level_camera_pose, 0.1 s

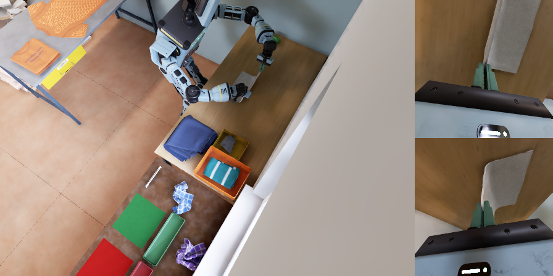R 227 1581 1019, 26 87 41, -84 0 55, 3. L 361 1582 1227, -16 95 -25, -84 0 54, 4. Base. Camera 1725, -3 92 39, 100 3 0
R557895505526587541416500555003 L590896557484595475416500554004 B500500500

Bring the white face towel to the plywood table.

R560898503526588540416500555002 L593898555485596475416500554000
